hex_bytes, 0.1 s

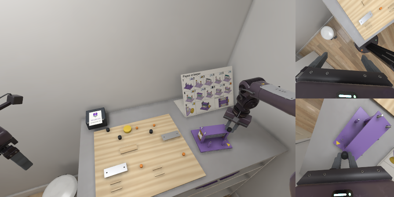R 452 618 480, 0 100 0, -79 0 61, 21. L -385 383 202, 0 100 0, 89 0 -45, 110. Base. Camera 734, 0 64 77, 100 0 0

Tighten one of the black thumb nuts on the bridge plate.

7FF801800811812ADBE47800800800800800800000800800800
